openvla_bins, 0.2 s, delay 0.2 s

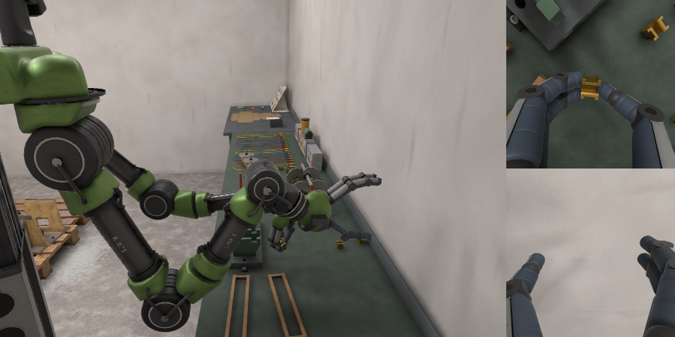R 244 86 733, 100 -3 9, 0 -94 -34, 117, tips 0 -67 146, 12 66 146, -12 67 146. L 99 262 1188, -2 90 43, 69 -30 66, 14, tips 0 15 144, 12 -16 146, -12 -16 146. Base. Camera 1600, -2 -94 -35

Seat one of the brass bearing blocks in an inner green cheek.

128 128 128 128 128 128 237 128 128 128 128 128 128 128 128 128 111 103 152 132 99 110 1 128 128 128 128 128 128 128 128 128 128 128 128
